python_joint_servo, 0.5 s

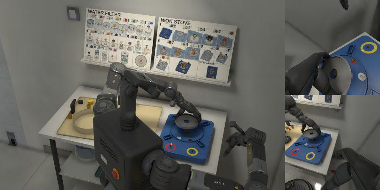R joints 79 52 -73 97 -77 61 -162, 478 -137 199, -35 36 -86, 83 55 -11, 96, tips 15 -12 123, 21 106 124, 4 106 125, -13 107 122, -28 104 102. L joints 100 52 -111 98 91 -38 2, 524 198 124, 0 1 -100, -73 69 1, 96, tips 15 24 116, 21 -118 117, 4 -117 120, -13 -113 118, -28 -108 100. Torso joints 299. Base. Camera -543 -887 1309, 48 68 -56, 82 -57 0
right.servo_j([1.385, 0.901, -1.282, 1.691, -1.349, 1.071, -2.835])
right.gripper.move(0.096)
right.move_thumb(0.015, -0.012, 0.123)
right.move_index(0.021, 0.106, 0.124)
right.move_middle(0.004, 0.106, 0.125)
right.move_ring(-0.013, 0.107, 0.122)
right.move_little(-0.028, 0.104, 0.102)
left.servo_j([1.743, 0.907, -1.943, 1.708, 1.596, -0.661, 0.032])
left.gripper.move(0.096)
left.move_thumb(0.015, 0.024, 0.116)
left.move_index(0.021, -0.118, 0.117)
left.move_middle(0.004, -0.117, 0.120)
left.move_ring(-0.013, -0.113, 0.118)
left.move_little(-0.028, -0.108, 0.100)
torso.move(0.299)
base.move(0.000, 0.000, 0.000)

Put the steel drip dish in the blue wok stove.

left.servo_j([1.734, 0.885, -1.945, 1.700, 1.571, -0.648, 0.065])
left.move_thumb(0.013, 0.022, 0.117)
left.move_index(0.020, -0.111, 0.119)
left.move_middle(0.004, -0.110, 0.122)
left.move_ring(-0.012, -0.111, 0.119)
